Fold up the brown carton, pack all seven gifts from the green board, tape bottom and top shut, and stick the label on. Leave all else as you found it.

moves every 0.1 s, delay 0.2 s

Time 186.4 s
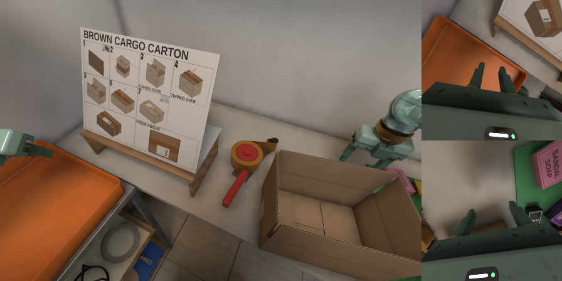C548 R609620328499600500583500444074e624555257 L387598323504591542600500490032e360568235 E505549

R545501488500534500500
R546500489500534500500
R548500488500534499500
R549500488500534499500
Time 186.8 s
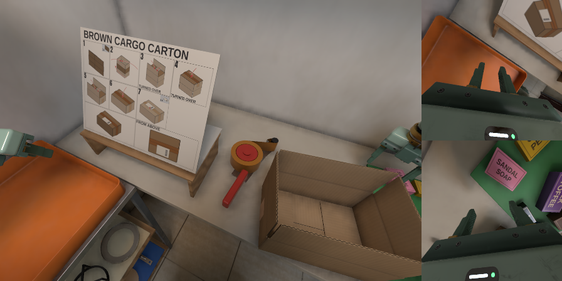C548 R626621324500600500551500414074e626554252 L387598323504591542600500490032e360568235 E505549

R549500488500533499500
R550500488500534499500
R550500487500534499500
R545500488500531499500
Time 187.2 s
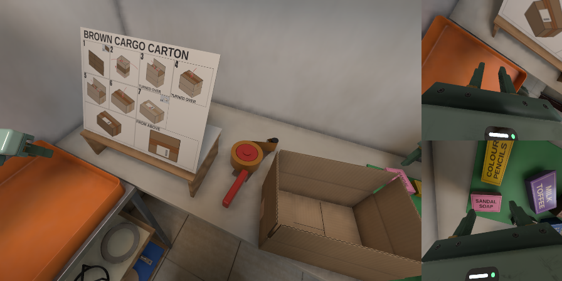C548 R649621318499600500498500400074e627553251 L387598323504591542600500490032e360568235 E505549

R528500493500520499500
R511500498
hold
R500499500
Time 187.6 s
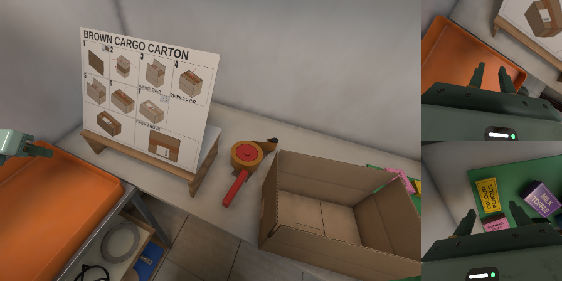C548 R664621314499600500462500408074e625554255 L387598323504591542600500490032e359568235 E505549

E498500
E484500
E456501
E422502
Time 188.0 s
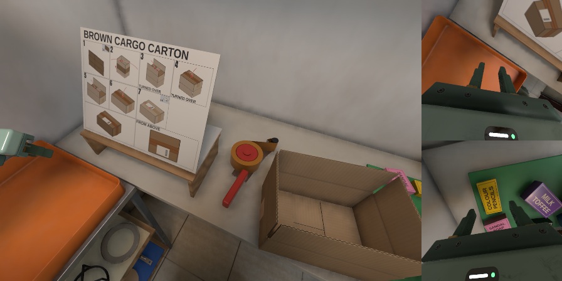C548 R664621315500600500462500407074e625554255 L387598323504591542600500491032e359568234 E505549

E389504
E366504
E354505
E356504
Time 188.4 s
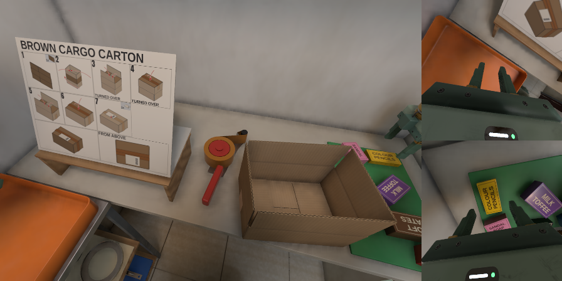C549 R628621365500600500494500400074e610554296 L363598283490591541597500523032e366568191 E486549

E372504
E399503
E435502
hold
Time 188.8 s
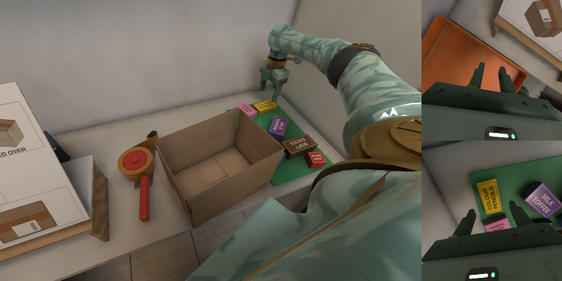C550 R531621417500600500551500414074e555554350 L356598202469591529568500573032e409567127 E452550

hold
hold
hold
hold
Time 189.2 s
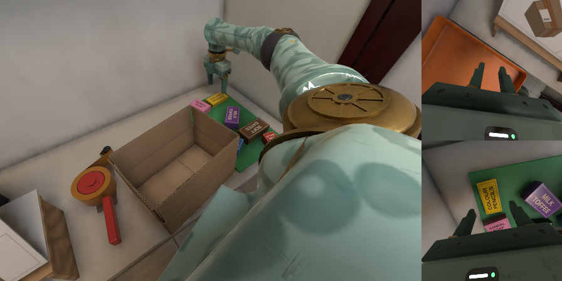C550 R500621421500600500564500423074e534553359 L363598180465591523555500584032e428567114 E443550

hold
R499514502e491503499
R497527503501499500500
R497530503
R499526501
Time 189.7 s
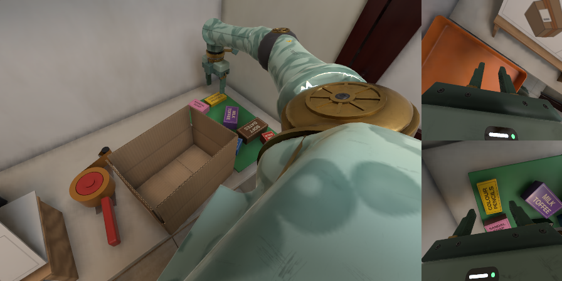C550 R499624421500600500564500424074e530555359 L363598180465591523555500584032e428567114 E443550

R501523500
R501521500
R500513500
hold
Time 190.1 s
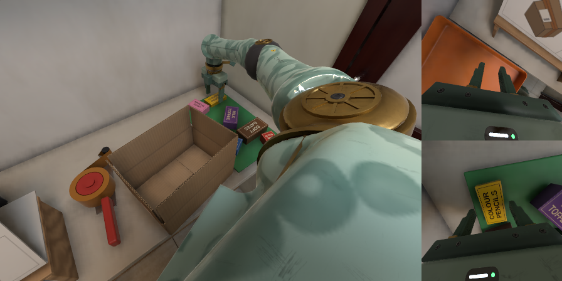C550 R498636422500600500565500424074e524561357 L363598179465591523555500584032e428567114 E443550

hold
R500499500500500500494
hold
R500500500500500500494
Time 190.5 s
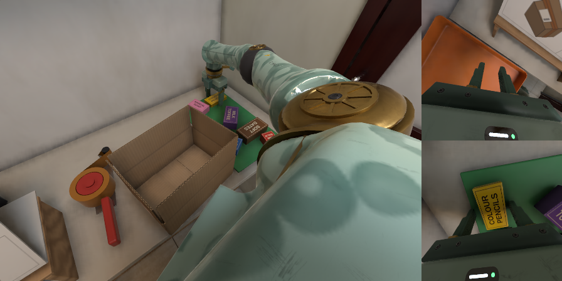C550 R498638422500600501565500424074e524562357 L363598180465591523555500584032e428567114 E443550

R501499500500500500494
R501499500500500500494
R500499500500500500494
R500500500500500500494
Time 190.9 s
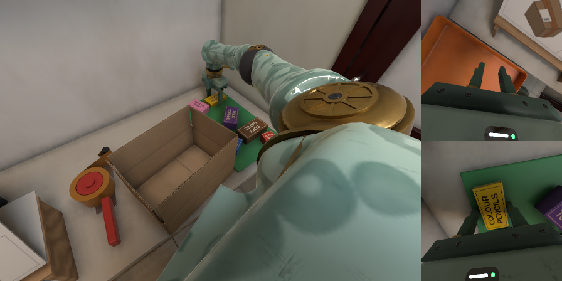C550 R498638422500600500565500424059e524562357 L363598179465591523555500584032e428567114 E443550

R500500500500500500494
R500500500500500500494
R500500500500500500494
hold
